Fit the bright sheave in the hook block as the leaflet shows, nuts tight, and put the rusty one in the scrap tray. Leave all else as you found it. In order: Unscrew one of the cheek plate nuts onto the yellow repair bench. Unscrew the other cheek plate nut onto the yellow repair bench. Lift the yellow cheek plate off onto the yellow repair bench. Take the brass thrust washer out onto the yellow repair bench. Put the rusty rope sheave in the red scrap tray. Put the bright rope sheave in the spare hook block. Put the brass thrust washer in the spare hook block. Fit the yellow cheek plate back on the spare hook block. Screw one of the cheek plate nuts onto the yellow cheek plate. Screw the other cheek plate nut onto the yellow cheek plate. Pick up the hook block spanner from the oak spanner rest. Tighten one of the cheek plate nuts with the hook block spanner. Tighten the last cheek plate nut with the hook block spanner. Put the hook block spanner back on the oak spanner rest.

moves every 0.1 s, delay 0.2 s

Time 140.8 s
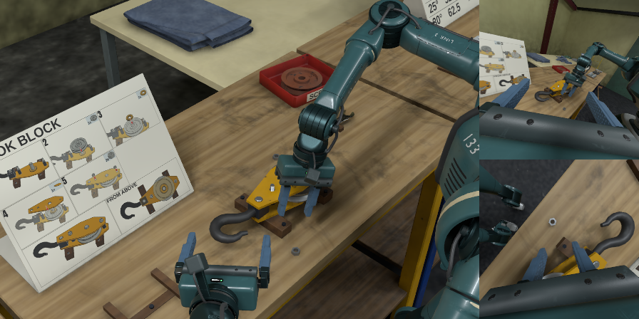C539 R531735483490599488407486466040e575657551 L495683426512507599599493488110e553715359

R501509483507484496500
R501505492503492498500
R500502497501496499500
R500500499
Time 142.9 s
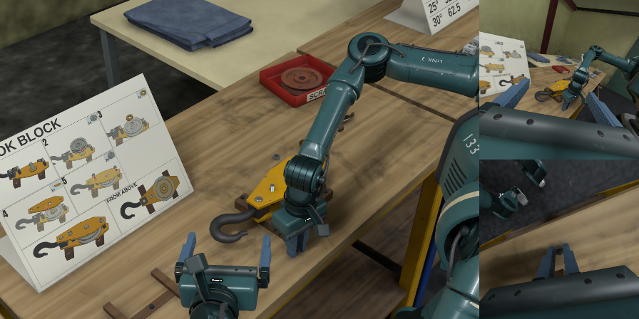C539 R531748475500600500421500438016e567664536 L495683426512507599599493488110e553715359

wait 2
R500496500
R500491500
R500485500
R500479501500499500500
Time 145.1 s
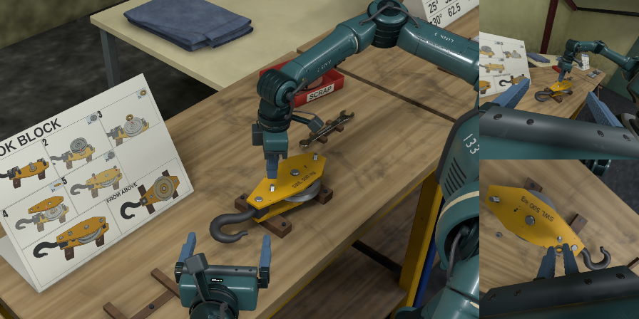C539 R518720506500600500507500400016e577653553 L495683426512507599599493488110e553715359

hold
R501503499
R501507499
R501511500
R501514499
R501514499
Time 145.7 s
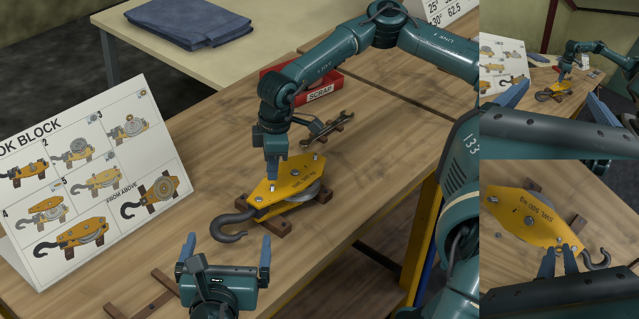C539 R519723506500600500507500400016e577655553 L495683426512507599599493488110e553715359

R501512500500499500500
R500510500
R500509500
R500507500
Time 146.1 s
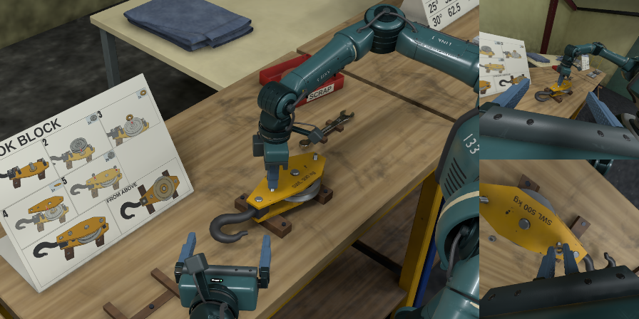C539 R519728506500600500507500400016e576658553 L495683426512507599599493488110e553715359

R499504500
R499504500
hold
hold
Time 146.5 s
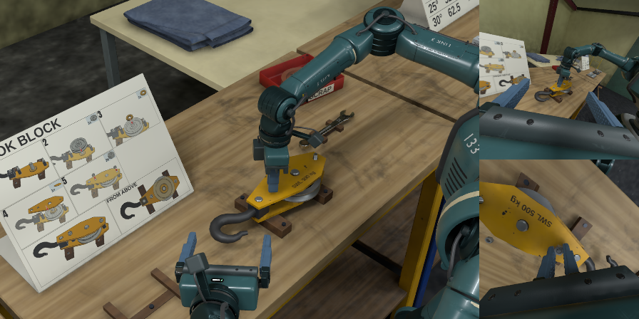C539 R519730506500600500507500400016e576658553 L495683426512507599599493488110e553715359

R500504500500523501500
R500504500500547501500
R501504500499555500500e500496499
R501504500499554501500e500495499
R501504500499555501500e500496499
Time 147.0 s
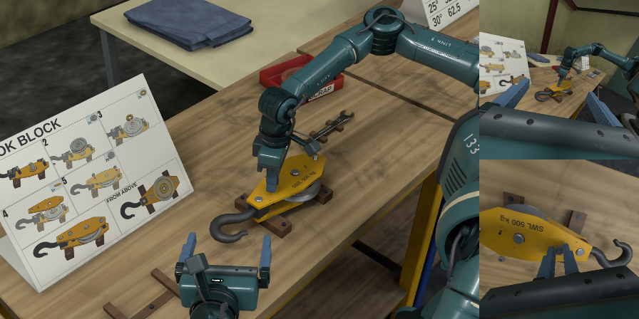C539 R519730505500600500445500416016e576657552 L495683426512507599599493488110e553715359

R501504500499555501500e500496499
R501504500498555500500e500496499
R501504500498555500500
R501503500499555501500
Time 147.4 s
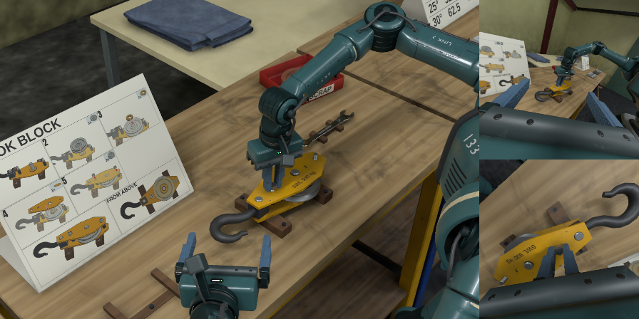C539 R519730505500600500403500474016e576654552 L495683426512507599599493488110e553715359

R501503500499555501500
R501503500499555501500
R501503500499555501500
R501503500499555501500e500492497
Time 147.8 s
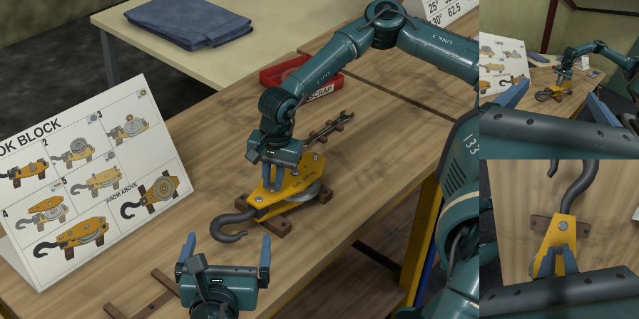C539 R519730505500600500416500554016e576653551 L495683426512507599599493488110e553715359

R501503500499555501500
R501503499499555501500
R501503499498555501500
R500503499498555500500
